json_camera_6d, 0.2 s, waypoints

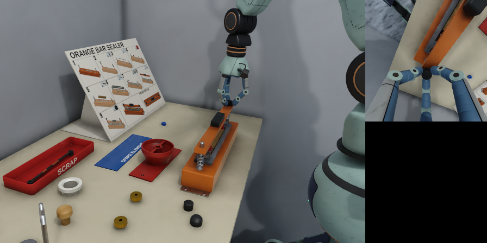R 156 -69 996, -7 92 39, -94 -19 28, 18, tips 0 -16 146, 15 10 147, -15 9 146. Base. Camera 437, 7 -92 -38
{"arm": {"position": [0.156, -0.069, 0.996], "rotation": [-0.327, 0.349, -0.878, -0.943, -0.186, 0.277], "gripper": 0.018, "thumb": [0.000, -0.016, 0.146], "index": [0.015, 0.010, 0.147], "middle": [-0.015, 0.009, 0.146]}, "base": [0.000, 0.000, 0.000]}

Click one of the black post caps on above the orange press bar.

{"arm": {"position": [0.158, -0.093, 0.975], "rotation": [-0.327, 0.343, -0.881, -0.943, -0.175, 0.282], "gripper": 0.024, "thumb": [0.000, -0.019, 0.146], "index": [0.017, 0.011, 0.146], "middle": [-0.016, 0.010, 0.146]}, "base": [0.000, 0.000, 0.000]}
